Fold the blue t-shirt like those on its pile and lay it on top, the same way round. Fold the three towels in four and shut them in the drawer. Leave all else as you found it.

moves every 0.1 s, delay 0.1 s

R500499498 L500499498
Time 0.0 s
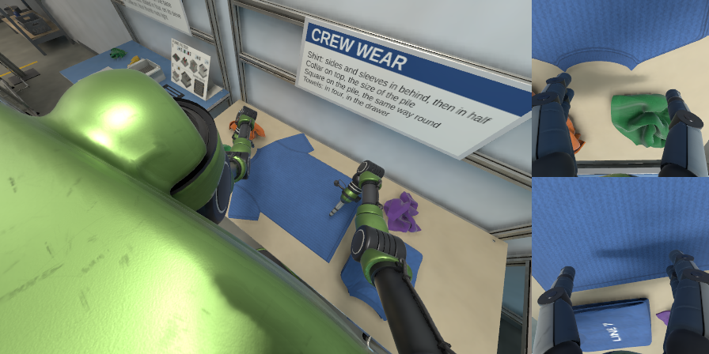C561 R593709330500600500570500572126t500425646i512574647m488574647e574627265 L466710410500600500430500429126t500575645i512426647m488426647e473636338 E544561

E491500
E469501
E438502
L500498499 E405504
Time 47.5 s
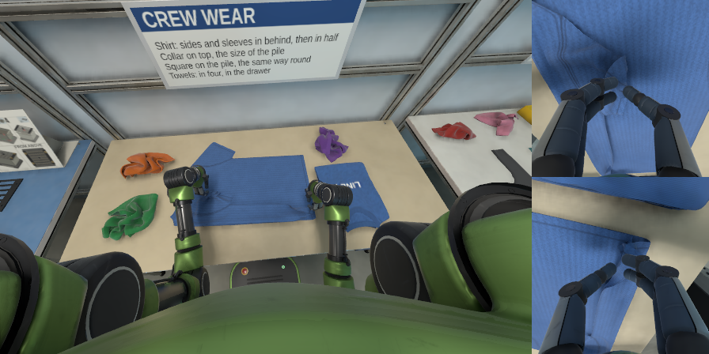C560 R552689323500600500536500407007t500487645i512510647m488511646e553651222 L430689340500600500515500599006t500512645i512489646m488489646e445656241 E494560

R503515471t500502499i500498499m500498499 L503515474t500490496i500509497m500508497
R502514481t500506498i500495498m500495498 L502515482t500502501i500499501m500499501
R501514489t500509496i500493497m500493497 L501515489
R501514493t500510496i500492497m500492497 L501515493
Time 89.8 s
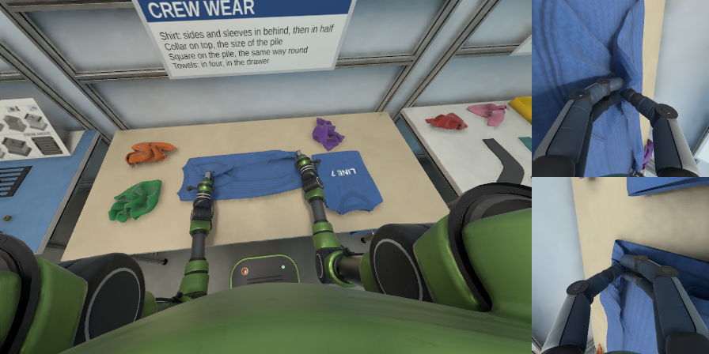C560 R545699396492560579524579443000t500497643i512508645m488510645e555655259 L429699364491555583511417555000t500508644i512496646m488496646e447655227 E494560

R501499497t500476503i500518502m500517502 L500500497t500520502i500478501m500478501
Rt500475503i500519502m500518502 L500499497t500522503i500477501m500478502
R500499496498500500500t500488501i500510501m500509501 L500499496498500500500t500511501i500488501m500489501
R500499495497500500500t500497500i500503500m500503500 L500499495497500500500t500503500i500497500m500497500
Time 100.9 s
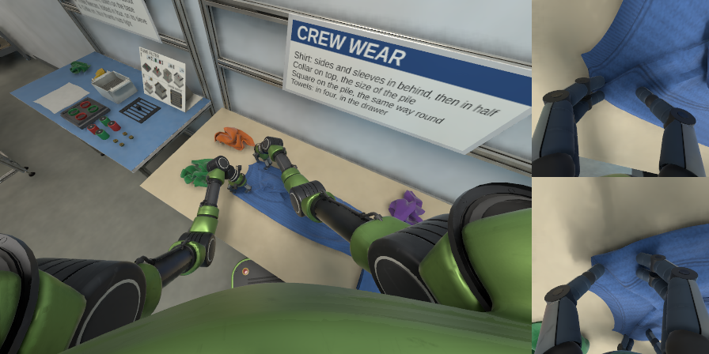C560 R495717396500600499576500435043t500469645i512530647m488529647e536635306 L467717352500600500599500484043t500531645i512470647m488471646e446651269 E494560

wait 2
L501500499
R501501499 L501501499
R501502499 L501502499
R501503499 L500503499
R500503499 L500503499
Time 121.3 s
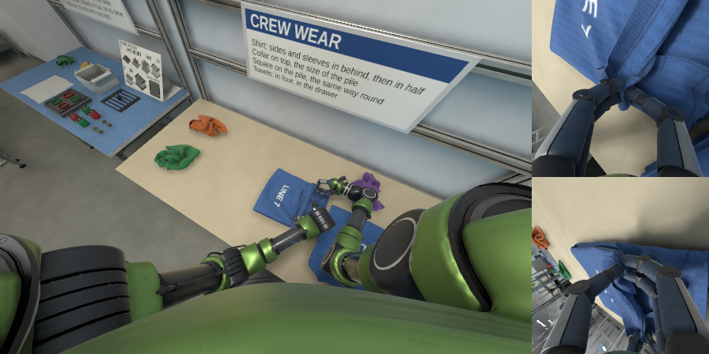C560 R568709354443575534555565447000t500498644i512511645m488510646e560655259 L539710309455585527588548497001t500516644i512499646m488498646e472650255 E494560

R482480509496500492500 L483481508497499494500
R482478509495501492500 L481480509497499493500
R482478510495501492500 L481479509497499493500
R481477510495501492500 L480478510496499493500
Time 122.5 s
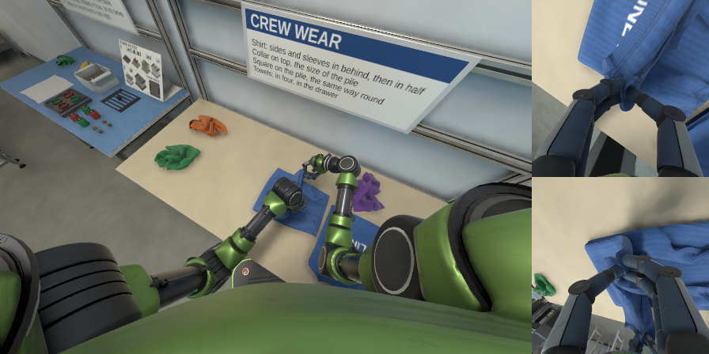C560 R550688365469593519570535438000t500498644i512511645m488510646e557655261 L521688320477596514597524495001t500516644i512499646m488498646e458654254 E494560

R466468518497501490500 L466469517499498492500
R464467519497501490500 L465468518499498492500
R465467519497500489500 L465468518499498492500
R468466518497500489500 L468467517499499492500
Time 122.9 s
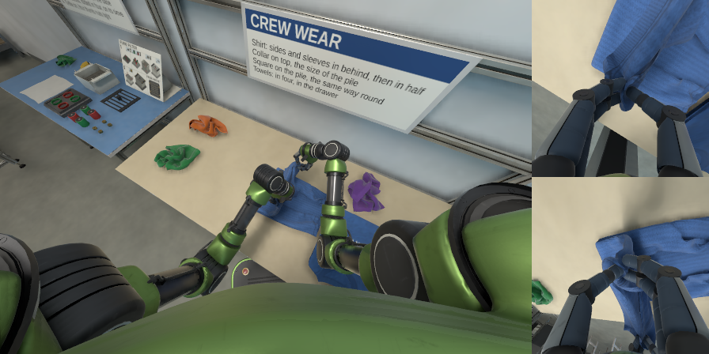C560 R539678371481597515573524436000t500498644i512511645m488510646e556654269 L511678325486598512599514497001t500517644i512500646m488498645e455654254 E494560

R472466515498501489500 L472467514500499492500
R479465510498501490500 L480467510500499493500
R487465505499501491500 L487466505500499494500
R494463502500500493500 L494464501501499495500
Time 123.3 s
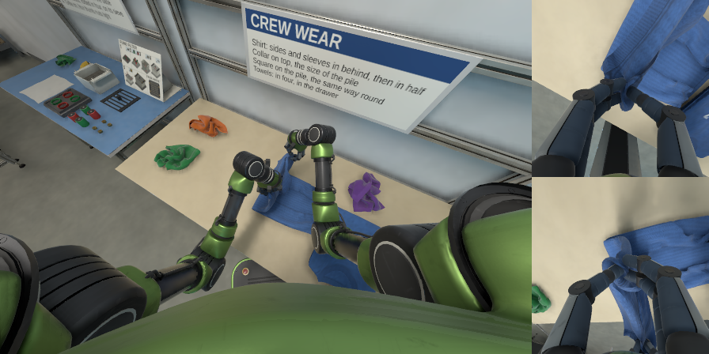C560 R531667376494599512575512435000t500498644i512511645m488510646e553651280 L502668330495599511600505498001t500517644i512500646m488498645e453654257 E494560

R498463500501500495500 L498463499502499496500
R500467499502500496500 L500467497502500497500
R502474498 L501474497502500497500
R507489495502500500500 L505489494501500500500
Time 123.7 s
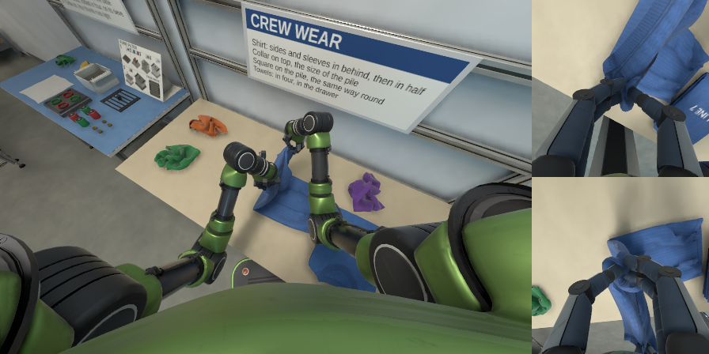C560 R529656377501599512576508435000t500498644i512511645m488510646e550649287 L500656331500599512600500499001t500517644i512500646m488498645e454653261 E494560

R513503492502500503500 L511505491500500503500
R521519487502500506500 L520519486499501505500
R527529484501500507500 L527529483499501505500
R531535481501500507500 L530535481499501506500
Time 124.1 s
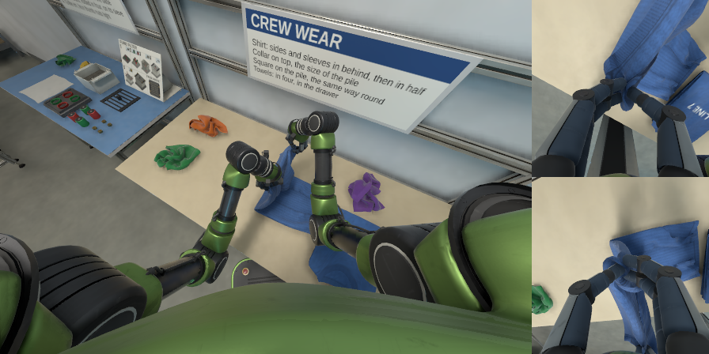C560 R533655375499599515576510436000t500498644i512511645m488510646e552650284 L504655329499599513600501498001t500517644i512500646m488498645e456653261 E494560

R531536481501499508500 L530536480500501506500
R530535482502499509500 L529535481500501506500
R529533483502499510500 L528533482500501506500
R528531483503500511500 L527531483500501506500
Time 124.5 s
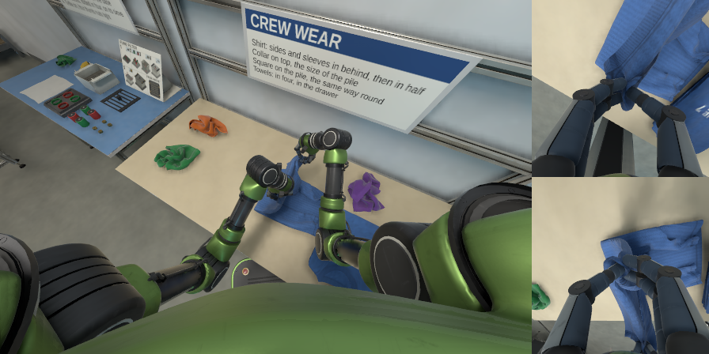C560 R542667370489598516575518436000t500498644i512511645m488510646e556653272 L513667323492599512600509497001t500517644i512500646m488498645e456654256 E494560

R527531483503500511500 L526530483500501506500
R527530483503500511500 L526530483501501506500
R526530483503499511500 L526529483501501506500
R526529484503499511500 L525529483501501506500
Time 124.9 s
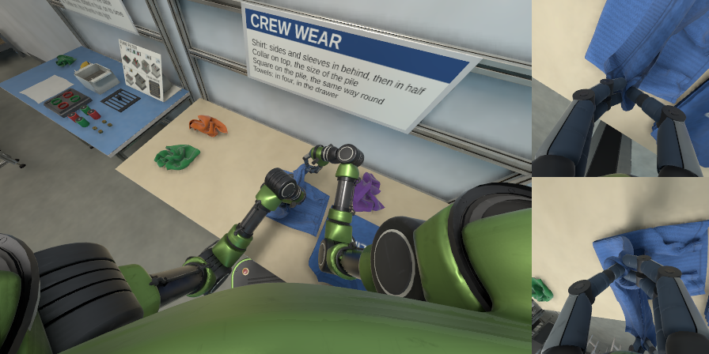C560 R552677365477596518572530438000t500498644i512511645m488510646e557655263 L522678318484598512599516496000t500516644i512500646m488498645e458654254 E494560

R525529484503499510500 L524528484501501506500
R524528485503500509500 L523528485501501505500
R523527485504500509500 L522527485501501504500
R522525485504500508500 L521526485502502504500
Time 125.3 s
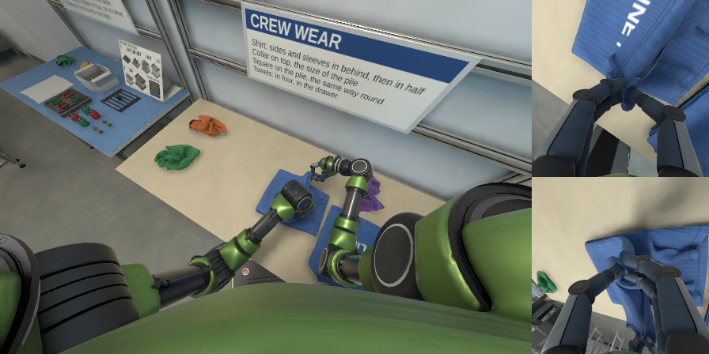C560 R560687360465591521569540439000t500498644i512511645m488510646e557655259 L530687313477596513597524495000t500516644i512499646m488498645e461653254 E494560

R521524485505500508500 L521525485502502504500
R520524486505500507500 L521524486502501503500
R520524487504500507500 L520523487502501503500
R519523487504500506500 L518522487502501503500
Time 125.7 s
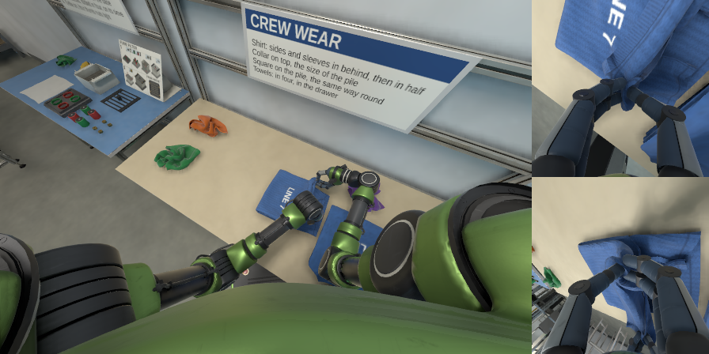C560 R567696355456586526564550442000t500498644i512511645m488510646e558655257 L537696309473595516596529494000t500516644i512499646m488498646e465652254 E494560

R518521488504500506500 L517521488502501503500
R517520488504500506500 L517520488502501503500
R516519489504500506500 L516520489501501503500
R516518490503500505500 L515519489501501502500
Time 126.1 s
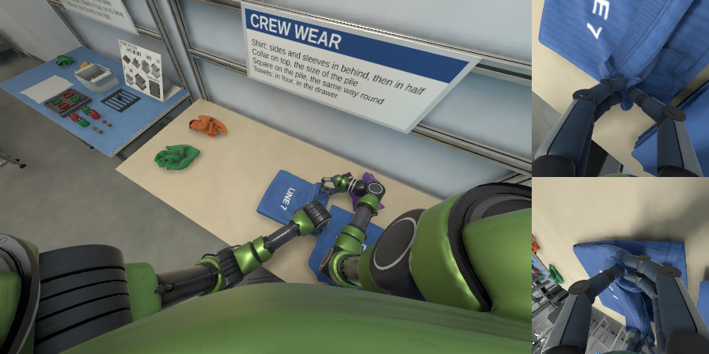C560 R573703352450581530560557444000t500498644i512511645m488510646e559655258 L543703305469593518594533494000t500516644i512499646m488498646e469651254 E494560

R514517491503500505500 L514517490501501502500
R510511493 L509512492
hold
hold
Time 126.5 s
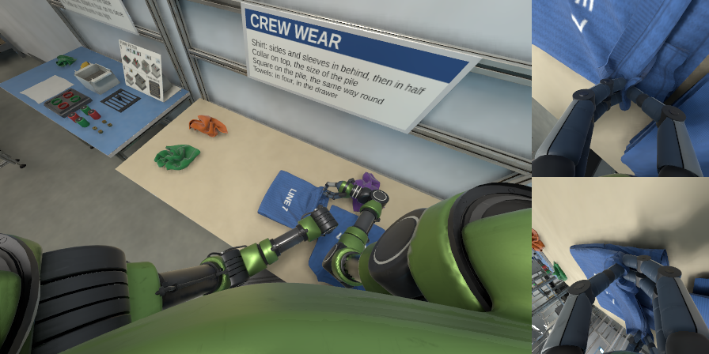C560 R578709349445577533556563447000t500498644i512511645m488510646e562655260 L548709302466592519593535494000t500516644i512499646m488498646e473650254 E494560

hold
hold
hold
hold
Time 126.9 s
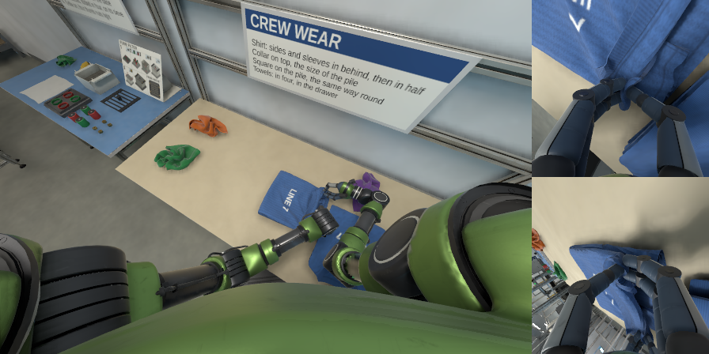C560 R578709349445577533556563447000t500498644i512511645m488510646e562655260 L549710302466592520593535493000t500516644i512499646m488498646e473650254 E494560

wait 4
Rt500522485i500483492m500481491 Lt500475487i500518488m500517490
R500499499t500500496i500498498m500497497 L500499499t500491496i500498496m500497497
Rt500480501i500511501m500512500 L501499498500500499500t500507501i500479500m500481501
R501499498500500499500t500476502i500515502m500516501 L501498498t500511502i500476501m500478501
R501498498499500499500t500475503i500516502m500516502 L501498498t500514503i500476501m500479501
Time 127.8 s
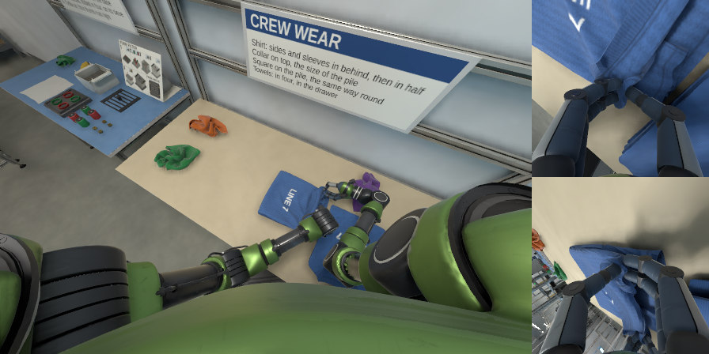C560 R578709349445577533556563447010t500488644i512516645m488515645e562655260 L549710302467592519593535493011t500517644i512489645m488488646e473650254 E494560

R502497497499500498500t500488501i500508501m500508501 L502497498499500498500t500507501i500489500m500490500
R502496497498500497500t500497500i500502500m500502500 L502497497t500502500i500497500m500497500
R503495496497500495500t500502500 L504495496498500497500
R505493496496500494500i500499500 L505494495498500496500
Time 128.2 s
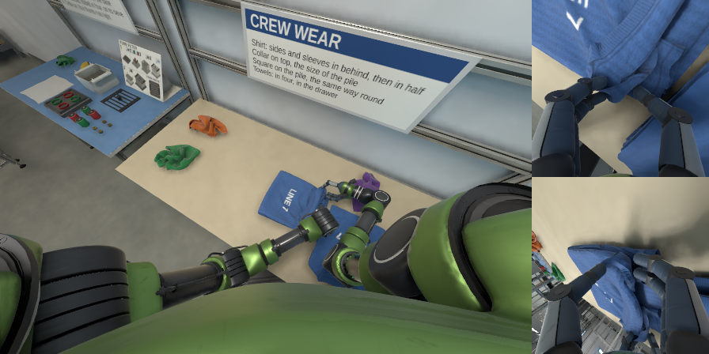C560 R579709348447579531558561446037t500472645i512526647m488526646e562655260 L550709301468593519594533493036t500527645i512474646m488474646e473650254 E494560

R505492496496500493500 L505491496498500496500
R505489496496501492500 L504490496498500496500
R503486497495500490500 L503487497497500494500
R501483498493500488500 L502483498496500493500
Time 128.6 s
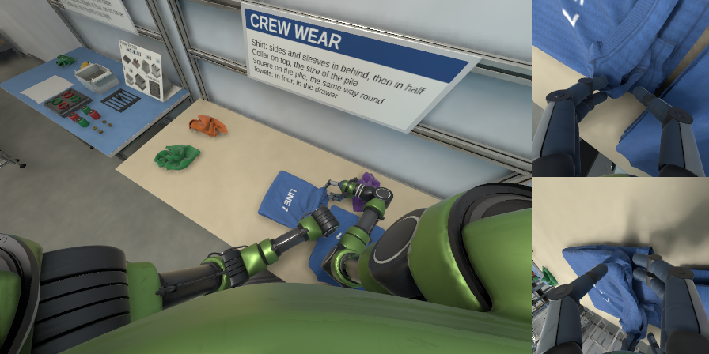C560 R581706347454584528562553443035t500473646i512525647m488525646e561655259 L552706300473595516595529492035t500527645i512474646m488474646e473650254 E494560

R499479499492500486500 L500479499495500492500
R498476499492500486500 L499477499495500492500
R498475500492500486500 L498476499495500492500
R496475501491500485500 L497476500495500492500
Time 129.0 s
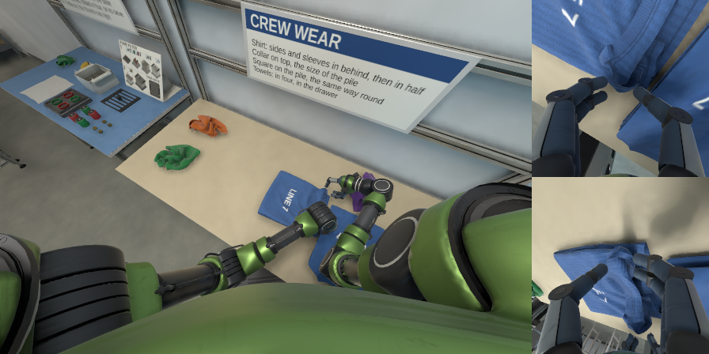C560 R582700347467592520570538439035t500473646i512525647m488525646e559655257 L552700300481598511598520491035t500527645i512474646m488474646e470651254 E494560

R491476504491500485500 L492476503495500491500
R486476507491500485500 L487477507495500491500
R481477510492500486500 L481478510495500492500
R478478512492500486500 L478480511495500493500
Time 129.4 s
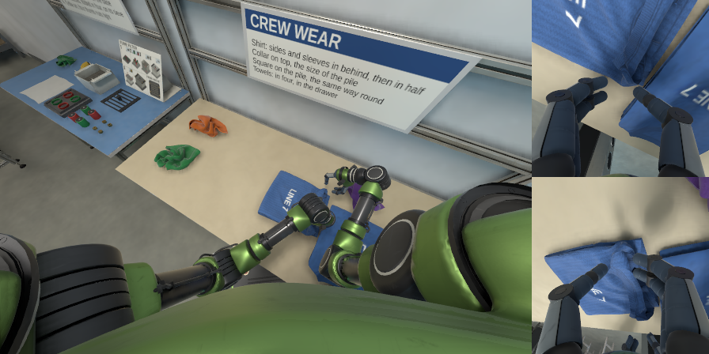C560 R579692348484598510574519436035t500473646i512525647m488525646e558655258 L550692301491599505599509490035t500527645i512474646m488474646e467652254 E494560

R477480512493501487500 L478481512496500493500
R478482511494501489500 L479483511497500494500
R484487508496500493500 L485488508498500496500
R491492504 L491493504
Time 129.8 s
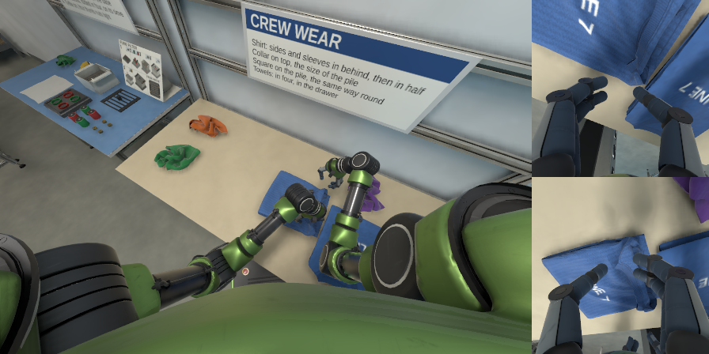C560 R573686352498600502576503435035t500473646i512525647m488525646e558655261 L544686305499600501599501490035t500527645i512474646m488474646e462653254 E494560

hold
hold
hold
hold
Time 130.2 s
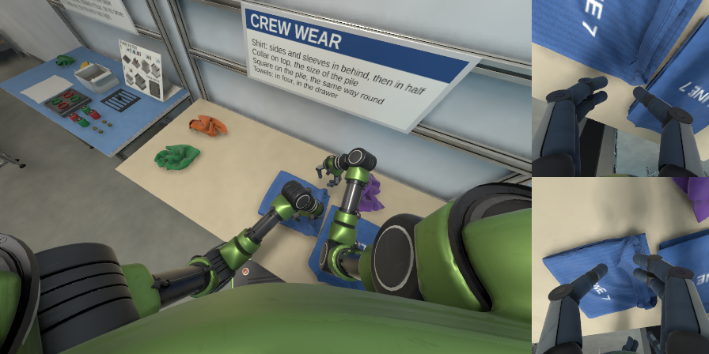C560 R572685353500600500576500435035t500473646i512525647m488525646e558655263 L542685306500600500599500490035t500527645i512474646m488474646e461653254 E494560

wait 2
R487501504500498500500t500497500i500503500m500503500 L489500504500501500500t500504500i500496500m500496500
R475502509500495500500t500489500i500511500m500511500 L478502509t500511500i500489500m500489500
R464504515500492499500 L468504514500502500500
R458505518500490499500 L462506517500503500500
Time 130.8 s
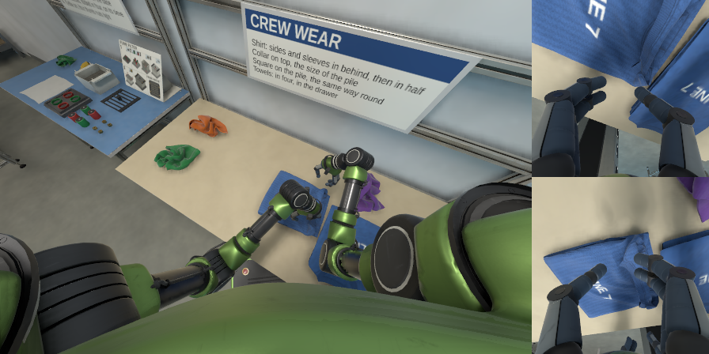C560 R569686354500600500577500436041t500470646i512529647m488529646e558655264 L539686307500600500599500489043t500531645i512471646m488471646e460653254 E494560

R455507519500489500500 L460507519500504500500
R454509519500488500500 L459510519500504500500
R455511518500487501500 L461512519500504500500
R457513518501487501500 L462513517500505500500
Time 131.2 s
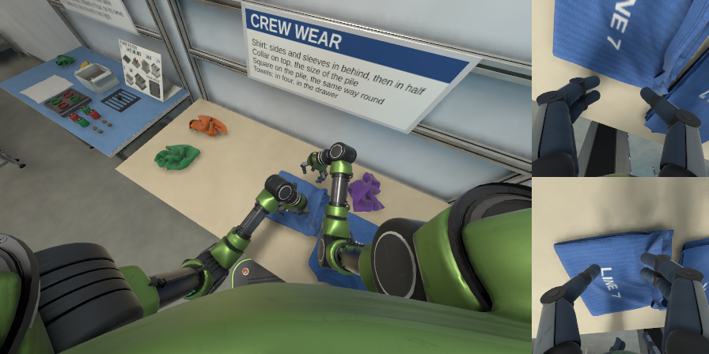C560 R555688360501600500584499446056t500463646i512536647m488536646e557654268 L527688313500600500599500485056t500537645i512464646m488464646e455654253 E494560

R460515516501489501500 L465515516
R464517515501491500500 L468517514500503500500
R467519512500493500500 L472520513
R471521511500494500500 L475522511500502500500
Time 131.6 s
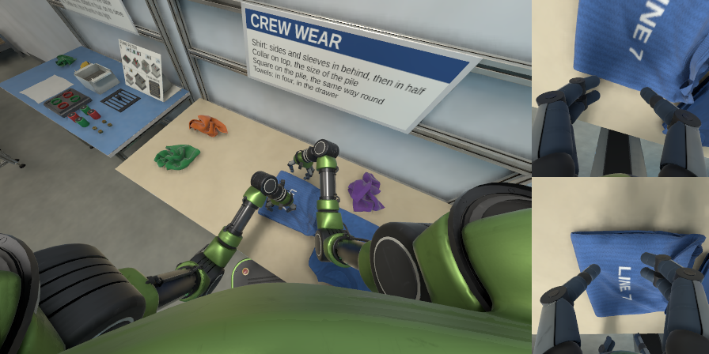C560 R542693366500600500591500458056t500463646i512536647m488536646e555653274 L515693319500600500598500481056t500537645i512464646m488464646e452655252 E494560

R475522509500494500500 L478523509
R479522508501494500500 L481523508501502501500
R483521506501495501500 L485521506
R487519504501496501500 L489519504
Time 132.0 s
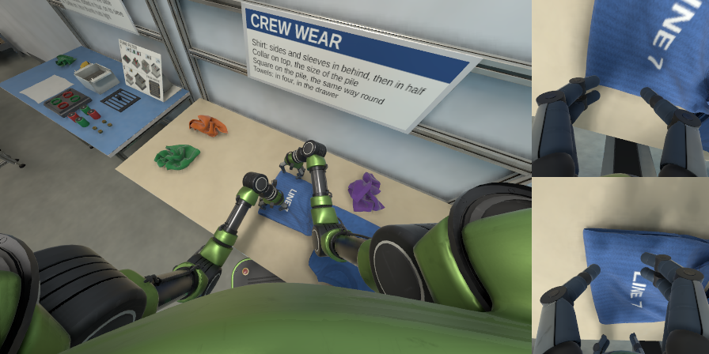C560 R533700370501600500593499464056t500463646i512536647m488536646e553652277 L508701323500600500598500479056t500537645i512464646m488464646e450655251 E494560

R492513502 L493513502500501500500
hold
hold
R499499500500500500500
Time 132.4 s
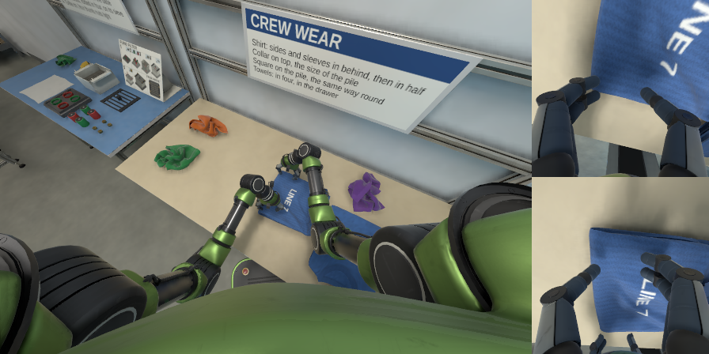C560 R530706371500600500595500468056t500463646i512536647m488536646e553651279 L505706324500600500598500478056t500537645i512464646m488464646e450655251 E494560

hold
R500499499
R500502499 L500502499
R500506499 L500505500
R500510499 L500510500
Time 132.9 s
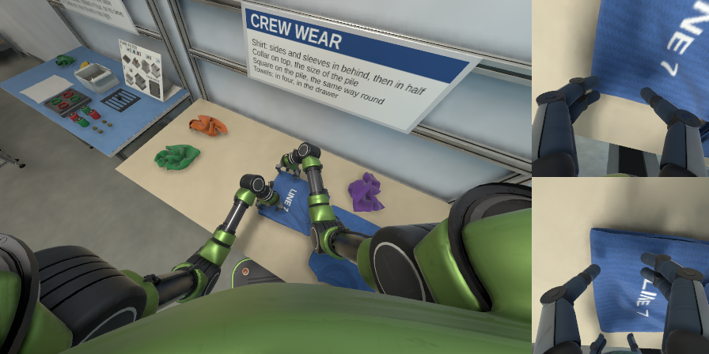C560 R530706371500600500595500468056t500463646i512536647m488536646e552651279 L505706324500600500597500478056t500537645i512464646m488464646e450655251 E494560

R500514499 L500514500
R500516499 L500516500
R500517499 L500517500
R500517500 L500517500
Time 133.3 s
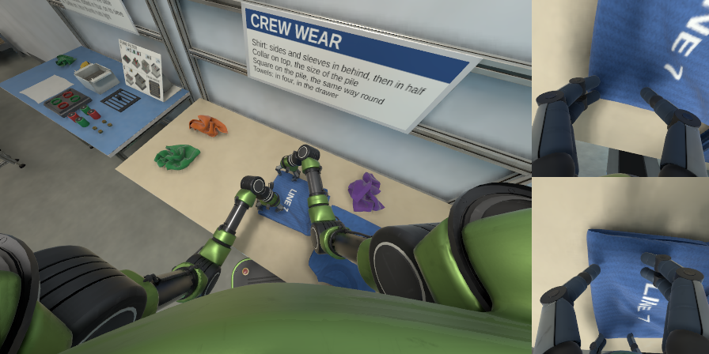C560 R530710371500600500595500468056t500463646i512536647m488536646e552651279 L505710325500600500597500478056t500537645i512464646m488464646e450655251 E494560

R500515500 L500515499
R500511500500500499500 L500512499
hold
hold
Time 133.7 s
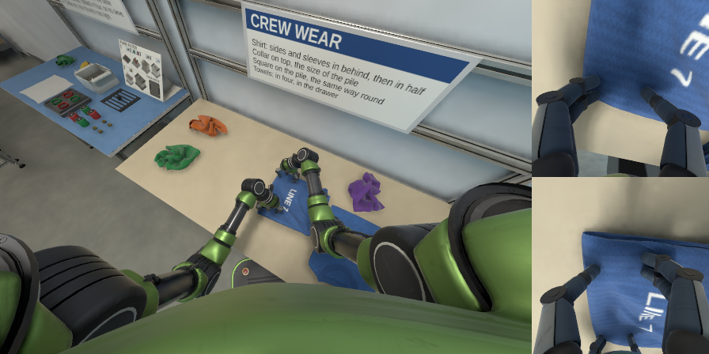C560 R530715371500600500595500468056t500463646i512536647m488536646e552651280 L505715325500600500597500478056t500537645i512464646m488464646e450655251 E494560

hold
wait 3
R500501499
Lm500500501
hold
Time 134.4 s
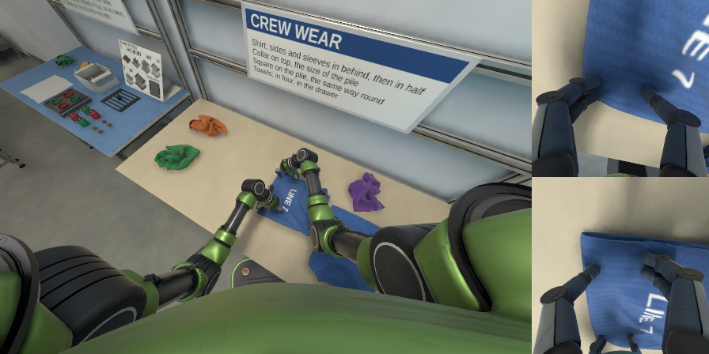C560 R530716372501600500595499468056t500463646i512536647m488536646e552651280 L505716325500600500597500478057t500537645i512464646m488464646e450655251 E494560

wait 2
R500501499 L500501499
hold
R500502499t500499500 L500502499
hold
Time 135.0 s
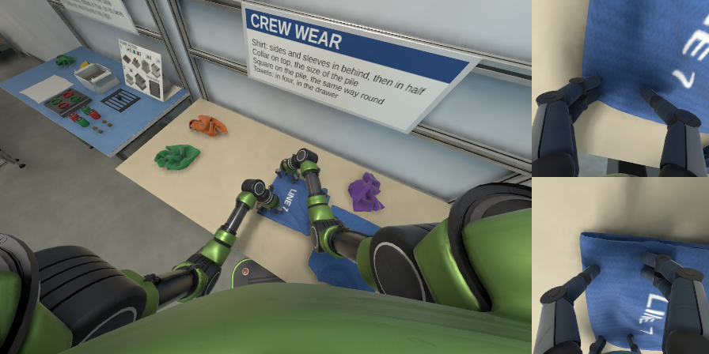C560 R530716372501600500595499468056t500463645i512536647m488536646e552651280 L505716325500600500597500478057t500537645i512464646m488464647e450655251 E494560

R499502499 L500502499
Ri500501500
L500502500m500500499
R500502499m500500501
Li500500501
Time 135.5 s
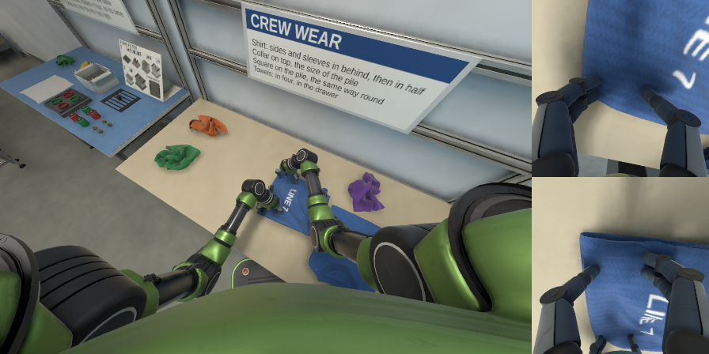C560 R530717372501600500595499468057t500462645i512537646m488536646e552651280 L505717325500600500597500478057t500537645i512463646m488464647e450655252 E494560

L500502499
R500502499
hold
Lt500500501m500500501
Ri500499500
Li500501500m500501501
Lt500501500
Rm500500499
hold
Rt500503500i500497500m500496499 Lt500497500i500504500m500504500
Rt500505500i500495500m500495500 Lt500495500i500505500m500505500
L500503499t500495500i500505500m500505500
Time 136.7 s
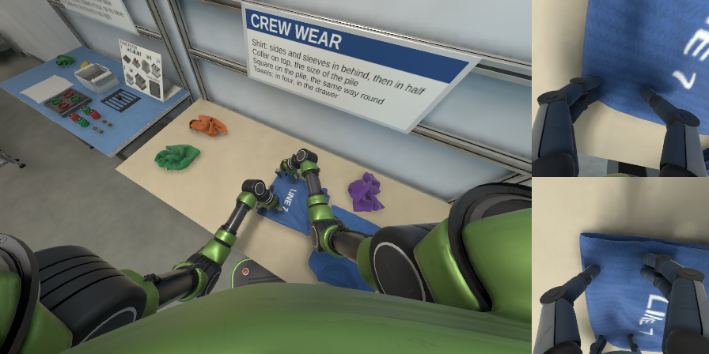C560 R530717372501600500595499468055t500463645i512536646m488535646e552651281 L505717325500600500597500478054t500536646i512465647m488465647e450655252 E494560

R500503498t500505500i500495500m500496500 Lt500494500i500505500m500505500
Rt500505500i500495500m500496500 L499502499t500494500i500505500m500505500
Rt500505500m500496500 L499502499t500494500i500505500m500505500
R500502499t500505500i500495500m500496500 Lt500494500i500505500m500505500
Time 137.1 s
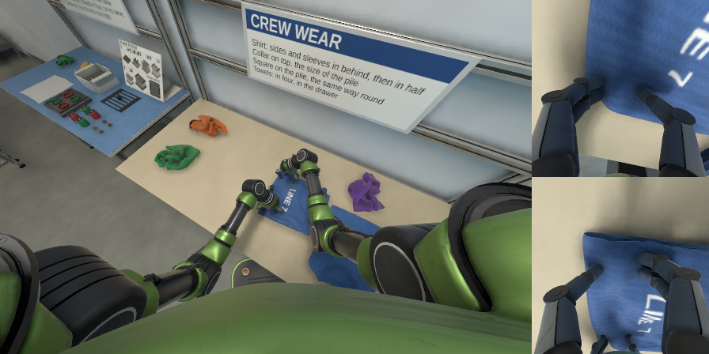C560 R530717372501600500595500468046t500468645i512532646m488531646e552651281 L506717325500600500597500478045t500531646i512469647m488469647e450655252 E494560

Rt500505500m500496500 Lt500494500i500506500m500505500
Rt500505500i500495500m500496500 L500503499500499500500t500494500m500505500
R500503498t500505500m500496500 Lt500494500i500506500m500505500
Rt500505500i500496500m500496500 Lt500493499i500506500m500505500
